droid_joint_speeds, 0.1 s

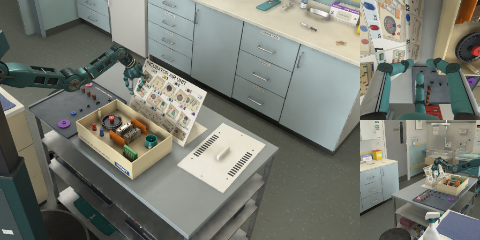R joints 46 55 55 -12 -73 -163, 495 -460 162, -2 1 -100, -45 89 2, 32, tips 0 -24 152, 21 12 152, -22 12 152. Torso joints 733. Base. Camera -1070 -787 1308, 76 4 -65, 9 -100 4

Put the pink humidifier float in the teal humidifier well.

[-0.34, 0.12, -0.16, 0.13, 0.01, -0.11, 0.78, 0.000, 0.000, 0.000, 0.000, 0.000, 0.000, 0.000, 0.000, 0.000, 0.000, 0.000, 0.000, 0.00]
